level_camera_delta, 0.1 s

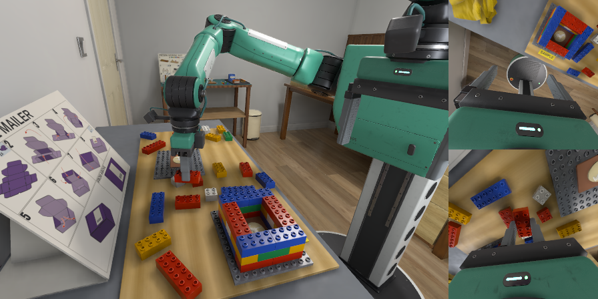R -89 307 513, 0 100 0, 6 0 100, 30. L 230 129 288, 0 100 0, -51 0 86, 110. Base. Camera 389, 1 42 91, 100 -3 0

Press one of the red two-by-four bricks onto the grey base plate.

R493499554500488500470 L500500500 B500500500
